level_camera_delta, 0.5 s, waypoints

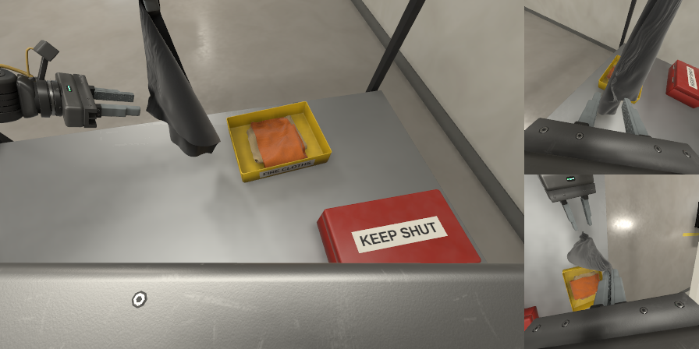R -175 193 420, -22 88 42, -35 -47 81, 2. L -292 387 394, 73 53 44, 52 0 -86, 38. Base. Head 0 61. Camera 672, 0 87 48, 100 0 0

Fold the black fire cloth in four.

R500500500500500500498 L505505501500500500502 B500500500
